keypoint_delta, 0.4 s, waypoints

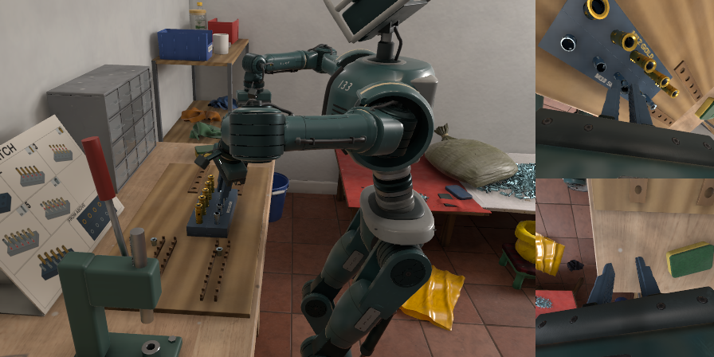R -38 465 1409, -1 100 -1, -98 -1 -20, 32. L -103 508 1004, -20 93 30, -43 -35 83, 14. Base. Camera 598, 1 42 91, 100 -3 0

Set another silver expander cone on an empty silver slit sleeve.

R499500500 L493498512519515466508501488
